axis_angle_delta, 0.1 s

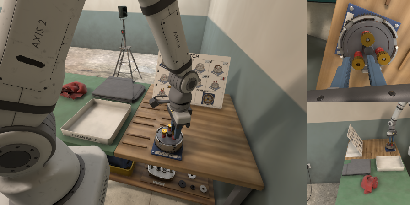R 236 -362 923, 0 -1 -100, 99 13 0, 27. Base. Camera -155 -242 1333, 82 -7 -57, -7 -100 3

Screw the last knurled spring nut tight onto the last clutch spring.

position: 0.0 0.0 0.0; rotation: 0.00 0.00 1.00 6.0
base: 0.0 0.0 0.0
